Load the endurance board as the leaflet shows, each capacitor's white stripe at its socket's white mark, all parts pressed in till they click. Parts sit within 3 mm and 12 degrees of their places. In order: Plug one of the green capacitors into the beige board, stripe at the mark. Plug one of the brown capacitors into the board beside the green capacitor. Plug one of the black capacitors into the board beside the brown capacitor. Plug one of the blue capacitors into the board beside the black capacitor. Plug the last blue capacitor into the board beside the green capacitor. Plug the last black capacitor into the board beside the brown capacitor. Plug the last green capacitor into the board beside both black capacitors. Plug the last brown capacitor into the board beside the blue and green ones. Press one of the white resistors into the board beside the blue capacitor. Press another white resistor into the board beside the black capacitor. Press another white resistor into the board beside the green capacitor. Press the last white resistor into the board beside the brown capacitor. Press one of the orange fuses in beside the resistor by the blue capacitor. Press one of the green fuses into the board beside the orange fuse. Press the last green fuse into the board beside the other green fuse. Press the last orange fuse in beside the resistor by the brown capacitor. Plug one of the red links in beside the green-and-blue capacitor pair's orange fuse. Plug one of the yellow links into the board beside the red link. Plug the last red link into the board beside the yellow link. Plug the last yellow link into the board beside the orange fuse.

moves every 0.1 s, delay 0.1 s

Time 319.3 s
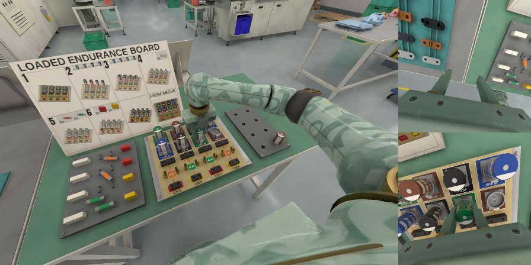C550 R500615344499600499592501539049e571562326 L368584268500600500592500539058e368534195 E477550

hold
R500497499
R500491499
R501483499500502500500
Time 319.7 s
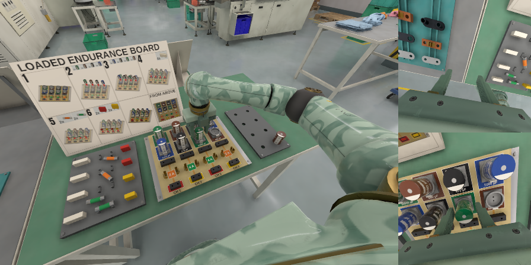C550 R500614344499600499592501539049e571561326 L368584268500600500592500539058e368534195 E477550

R503474499500506500500
R513472499500510500500
R529476499500513500500
R544484498500515500500
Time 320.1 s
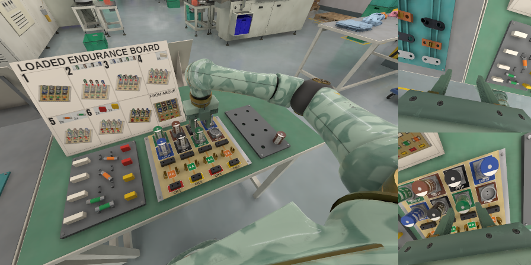C550 R504604344499600500596501529049e578553327 L368584268500600500592500539058e368534195 E477550

R552490497499516500500e547492485
R555495497499517500500
R556498498499517499500
R556499498500517499500
